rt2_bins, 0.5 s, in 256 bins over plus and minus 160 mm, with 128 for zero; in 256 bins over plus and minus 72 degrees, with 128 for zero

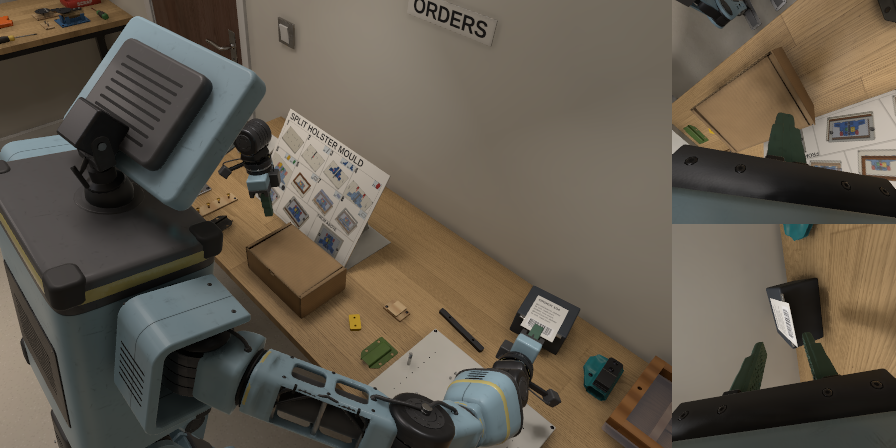R 650 -513 960, 92 18 -34, -33 -7 -94, 46. L 421 145 1020, 0 -21 -98, 70 70 -14, 0. Base. Camera -116 -680 1881, 50 53 -68, 75 -67 3

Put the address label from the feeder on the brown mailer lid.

0 163 132 114 128 128 127 147 128 128 128 128 128 128 255 128 128 128
